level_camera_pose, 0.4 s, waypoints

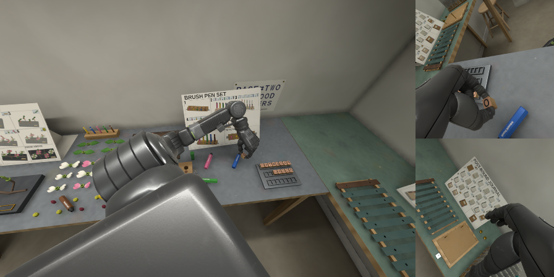R 604 190 -173, 0 100 0, 84 0 55, 96, tips 15 -12 123, 21 106 124, 4 106 125, -13 107 122, -28 104 102. L 170 566 401, 0 100 0, -67 0 74, 5, tips 15 -32 124, 16 -60 125, 7 -45 63, -10 -42 56, -22 -42 51. Base. Head 57 48. Camera 670, 0 75 66, 100 0 0
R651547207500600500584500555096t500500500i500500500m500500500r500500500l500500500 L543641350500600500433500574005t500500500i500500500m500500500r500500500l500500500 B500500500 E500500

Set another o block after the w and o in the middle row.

R651548207500600500584500555096 L571646338501600500472500596000t504469486i506532484r500501501 B500499499
